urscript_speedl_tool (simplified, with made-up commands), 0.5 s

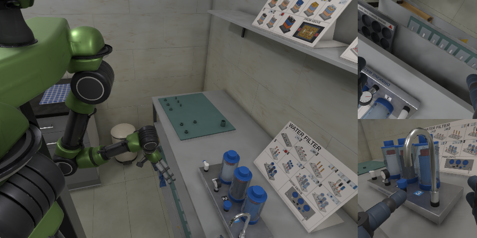R 188 755 376, 52 4 85, 85 3 -52, 78, tips 0 -23 146, 12 73 147, -12 72 147. L -46 778 698, 41 90 -16, -52 37 77, 126, tips 0 75 145, 12 -74 147, -12 -74 147. Base. Camera 883, 2 56 83, 100 -4 0

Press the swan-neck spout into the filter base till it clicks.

right: speedl(in_tool([0.101, -0.003, -0.049, 0.00, 0.00, 0.00]), a=5)
right: rq_move(99)
right: set_thumb([0.000, 0.000, 0.000])
right: set_index([0.000, 0.000, 0.000])
right: set_middle([0.000, 0.000, 0.000])
left: speedl(in_tool([0.000, 0.000, 0.000, 0.00, 0.00, 0.00]), a=5)
left: rq_move(0)
left: set_thumb([0.000, 0.000, 0.000])
left: set_index([0.000, 0.000, 0.000])
left: set_middle([0.000, 0.000, 0.000])
set_base([0.000, 0.000, 0.000])
